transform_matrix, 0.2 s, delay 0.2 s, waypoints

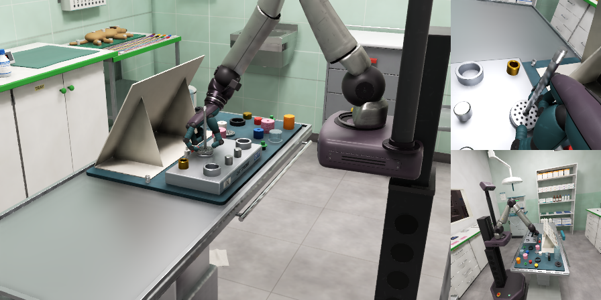R 466 150 66, -27 25 -93, 69 73 0, 26, tips 17 19 107, 16 75 108, 7 45 62, -10 43 56, -22 42 51. Base. Camera -77 1448 635, 32 -87 -37, -94 -35 0
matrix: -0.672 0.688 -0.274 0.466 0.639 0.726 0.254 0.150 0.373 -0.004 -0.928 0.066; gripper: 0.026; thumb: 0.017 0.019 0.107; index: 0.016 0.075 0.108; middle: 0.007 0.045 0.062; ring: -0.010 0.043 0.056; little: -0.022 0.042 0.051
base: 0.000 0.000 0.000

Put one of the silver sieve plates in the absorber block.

matrix: -0.672 0.689 -0.272 0.466 0.642 0.725 0.249 0.150 0.369 -0.007 -0.930 0.064; gripper: 0.031; thumb: 0.016 0.014 0.109; index: 0.016 0.079 0.109; middle: 0.007 0.045 0.063; ring: -0.011 0.043 0.056
base: 0.000 0.000 0.001
